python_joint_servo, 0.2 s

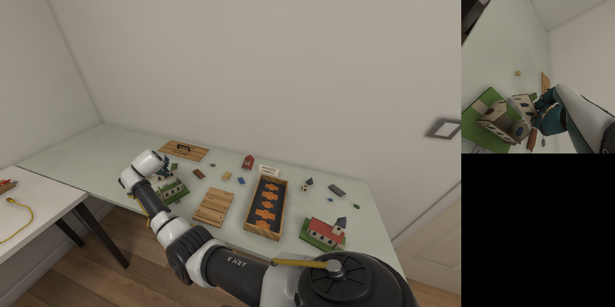R joints 48 -11 59 -35 -65 -1, 689 -215 114, 6 -45 -89, 100 1 6, 1, tips 15 37 124, 24 54 126, 6 51 125, -10 41 65, -21 39 58. Torso joints 334. Base. Head -40 34. Camera 83 -59 649, 60 -53 -59, -64 -76 3
arm.servo_j([0.834, -0.190, 1.023, -0.620, -1.134, -0.010])
arm.gripper.move(0.001)
arm.move_thumb(0.015, 0.037, 0.124)
arm.move_index(0.024, 0.054, 0.126)
arm.move_middle(0.006, 0.051, 0.125)
arm.move_ring(-0.010, 0.041, 0.065)
arm.move_little(-0.021, 0.039, 0.058)
torso.move(0.334)
base.move(0.000, 0.000, 0.000)
head.move(-0.701, 0.601)

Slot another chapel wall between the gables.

arm.servo_j([0.828, -0.180, 1.036, -0.567, -1.119, -0.090])
arm.gripper.move(0.000)
arm.move_thumb(0.015, 0.039, 0.124)
arm.move_middle(0.007, 0.050, 0.125)
arm.move_little(-0.021, 0.039, 0.059)
